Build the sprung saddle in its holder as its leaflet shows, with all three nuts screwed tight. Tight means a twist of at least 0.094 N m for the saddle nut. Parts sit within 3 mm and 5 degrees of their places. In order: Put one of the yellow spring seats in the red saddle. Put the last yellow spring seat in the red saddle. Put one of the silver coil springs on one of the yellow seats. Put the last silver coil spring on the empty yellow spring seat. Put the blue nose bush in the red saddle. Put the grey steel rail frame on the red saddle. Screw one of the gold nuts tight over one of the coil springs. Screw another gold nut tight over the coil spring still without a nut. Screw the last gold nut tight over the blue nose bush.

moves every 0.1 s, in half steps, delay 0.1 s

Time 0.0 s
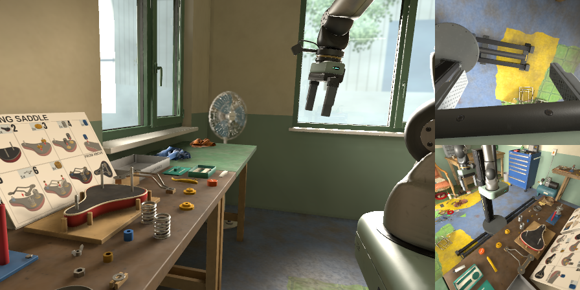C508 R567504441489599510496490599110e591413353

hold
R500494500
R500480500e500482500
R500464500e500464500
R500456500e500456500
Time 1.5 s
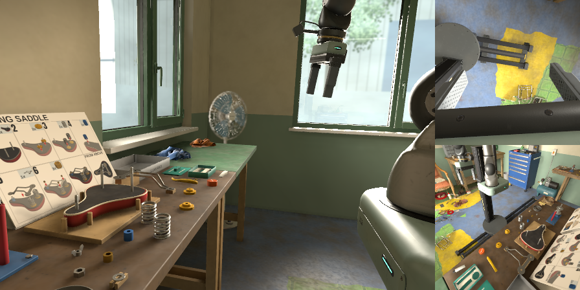C508 R567492441489599510496490599110e591401353

R500514500498480487500
R502520499498468480500
R503528498495456472500
R503534500492442464500
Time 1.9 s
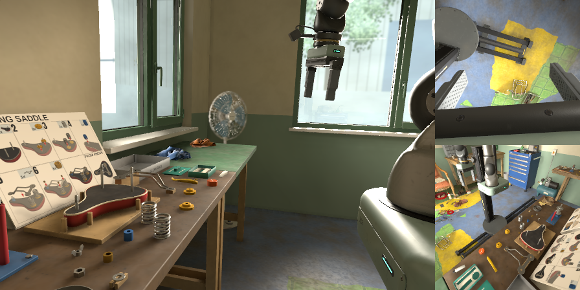C508 R567495441497600507481492598110e588401356

R502538503487430458500
R503538508482420454500
R502540513477412450500e450512554
R496540522472402446500e450518562
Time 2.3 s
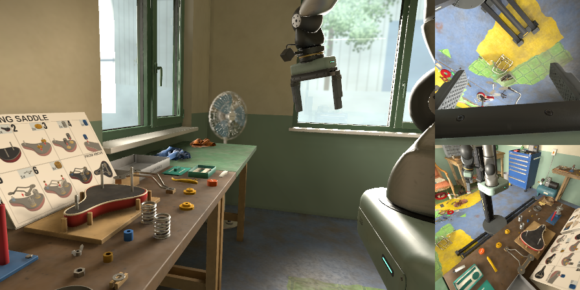C508 R568503442525597504435514575110e579402365

R490540531466396444500e445522565
R475542537462390441500e439528567
R461546542456388440500e440534568
R444550546453386440500e440540568
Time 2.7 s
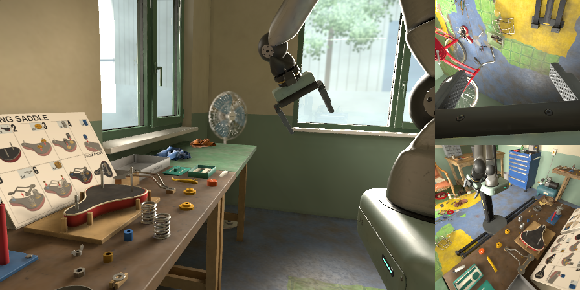C508 R565512448557580515418558503110e567407379

R427554546452384438500e442546567
R407560541452384438500e444552566
R392568534456388440500e448556565
R377572523460392443500e452560560
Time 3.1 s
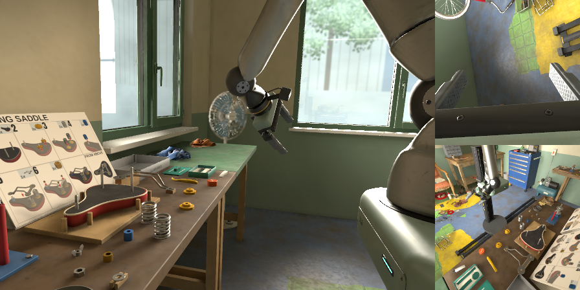C508 R550524458565561545484569429110e554417394

R366574508462394446500e456562555
R363572493468400451500e462560551
R363570478477406457500e467560547
R368562468484412463500e471560542
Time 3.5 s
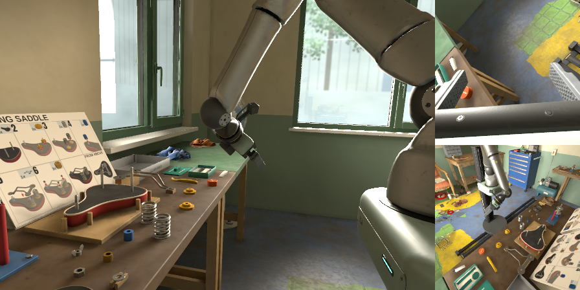C508 R521540460541556573567536435110e544431407

R374554459488420469500e476556536
R388544454492430474500e480550531
R401534452496440481500e485548528
R416524456498450487500e490538521
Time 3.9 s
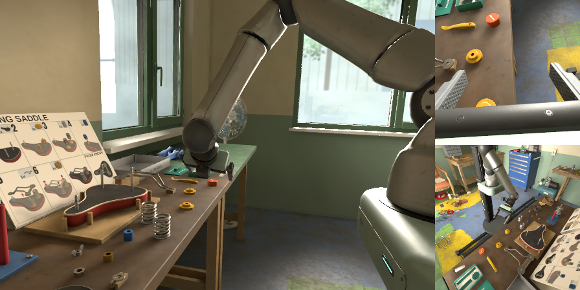C508 R494552451507557582598509485110e538443415

R435518463500460490500e491530516
R453510472500470493500e492524510
R470506482500482497500e499514508
R484502491500492500500e499508506
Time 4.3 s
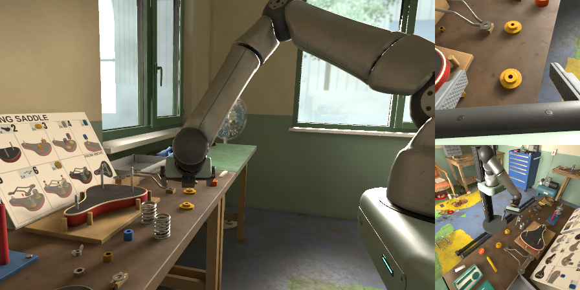C508 R478556442487558581599500516110e536451419

R496500498
hold
hold
hold
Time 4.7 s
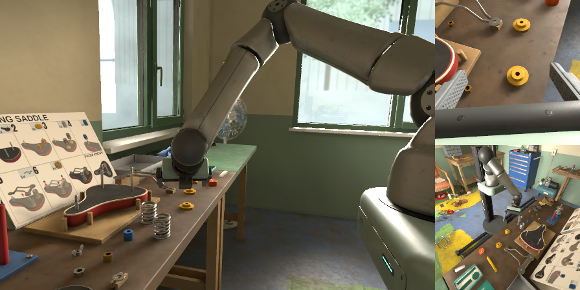C508 R476557441484558580598500519110e536452419

R504516512500500500460
R506530525500500500460
R506536530500500500460
R506534530500498500460
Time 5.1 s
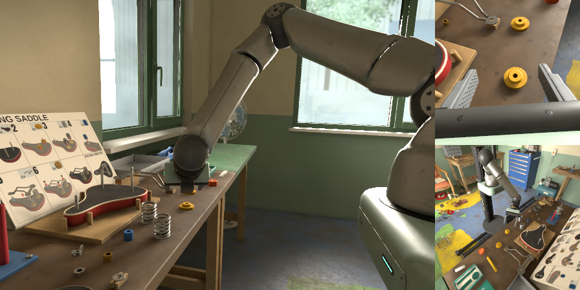C508 R477561445484558580598500519070e535454421

R505534528500498500467e505528518
R506534525e504528517
R505530518e499526513
R502526510
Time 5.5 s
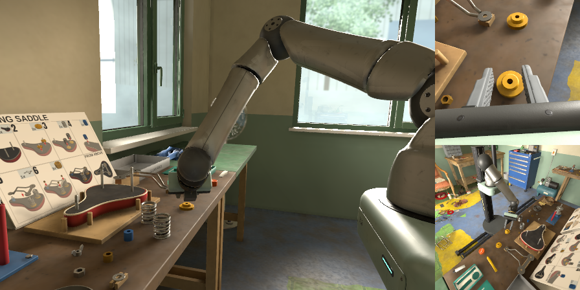C508 R479569451484558580598500520037e536460424

R501526504
R501524502
R502514499
hold
